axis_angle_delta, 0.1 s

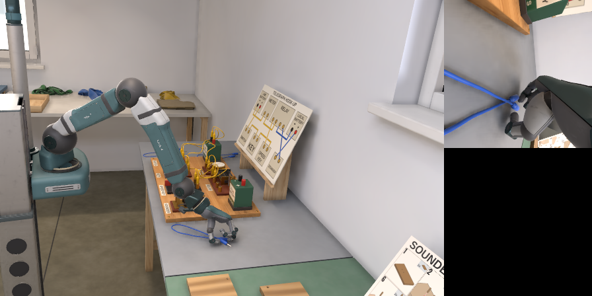R 549 -401 6, 2 -61 -79, 100 1 2, 15, tips 17 26 107, 17 68 108, 7 44 75. Base. Camera 38 -1443 755, 39 86 -33, 92 -39 7

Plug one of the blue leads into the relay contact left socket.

position: 0.0 0.1 -0.6; gripper: 1.5; thumb: 0.0 0.0 0.0; index: 0.0 0.0 0.0; middle: 0.0 0.0 0.0
base: 0.0 0.0 0.0
